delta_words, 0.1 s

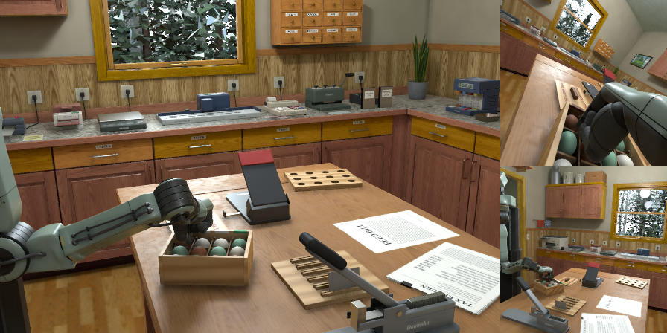R -159 505 1126, -4 94 34, 22 -32 92, 0, tips 27 53 97, 23 57 149, 8 52 90, -13 48 80. Base. Camera 574, -1 27 96, 100 2 0

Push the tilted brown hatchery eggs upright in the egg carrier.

R left 3 down 1 away 2 tipaway 0t501501501i500501500m500500500r500500501 B500500500
